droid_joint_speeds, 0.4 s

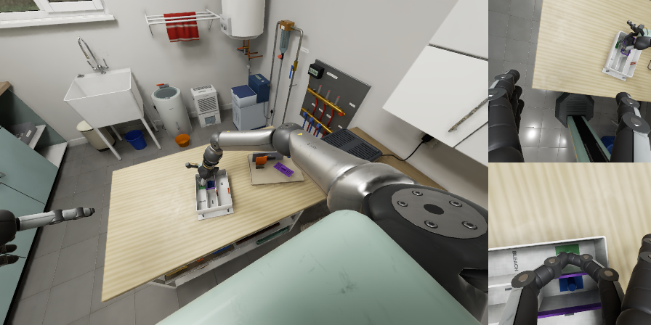R joints 68 21 -97 60 -44 0 143, 654 -65 55, 21 37 -90, 94 -32 9, 0, tips 0 -9 143, 23 96 135, 0 2 144, -23 96 135. L joints -51 107 81 144 -84 11 -106, 412 275 426, 37 -12 -92, -1 -99 12, 126, tips 0 76 145, 23 -74 147, 0 -74 147, -23 -74 147. Torso joints 920. Base. Head -28 50. Camera 113 -35 783, 57 -31 -76, -47 -88 0

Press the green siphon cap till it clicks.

[0.03, 0.05, 0.03, 0.12, -0.05, -0.04, 0.04, 1.00, 0.000, -0.059, 0.027, 0.000, 0.007, -0.007, 0.000, 0.071, 0.047, 0.000, 0.007, -0.007, 0.01, -0.01, 0.01, 0.01, 0.00, 0.01, 0.01, 0.00, 0.000, 0.000, 0.000, 0.000, 0.000, 0.000, 0.000, 0.000, 0.000, 0.000, 0.000, 0.000, 0.000, 0.000, 0.000, 0.000, 0.00, 0.00]
